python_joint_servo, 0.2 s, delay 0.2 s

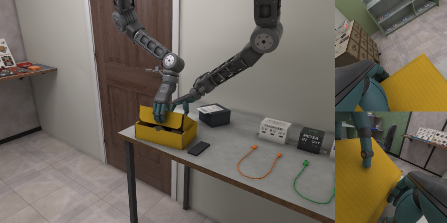R joints 21 11 -88 60 -91 39 113, 157 67 49, -37 1 -93, -15 99 7, 30, tips 15 24 124, 21 69 125, 5 69 125, -13 70 122. L joints 34 25 -119 104 49 -62 -84, 39 79 119, 18 0 -98, 98 -1 18, 71, tips 15 -4 124, 21 -90 125, 4 -90 126, -12 -90 122. Torso joints 740. Base. Camera -846 -398 539, 82 42 -37, 46 -89 0
right.servo_j([0.369, 0.193, -1.537, 1.050, -1.583, 0.689, 1.981])
right.gripper.move(0.030)
right.move_thumb(0.015, 0.024, 0.124)
right.move_index(0.021, 0.069, 0.125)
right.move_middle(0.005, 0.069, 0.125)
right.move_ring(-0.013, 0.070, 0.122)
left.servo_j([0.592, 0.442, -2.069, 1.810, 0.858, -1.078, -1.473])
left.gripper.move(0.071)
left.move_thumb(0.015, -0.004, 0.124)
left.move_index(0.021, -0.090, 0.125)
left.move_middle(0.004, -0.090, 0.126)
left.move_ring(-0.012, -0.090, 0.122)
torso.move(0.740)
base.move(0.000, 0.000, 0.000)

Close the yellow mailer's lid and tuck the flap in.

right.servo_j([0.368, 0.193, -1.538, 1.051, -1.583, 0.691, 1.980])
right.move_index(0.021, 0.070, 0.125)
left.servo_j([0.562, 0.422, -2.079, 1.754, 0.828, -1.047, -1.472])
left.gripper.move(0.068)
left.move_index(0.021, -0.088, 0.125)
left.move_middle(0.005, -0.087, 0.126)
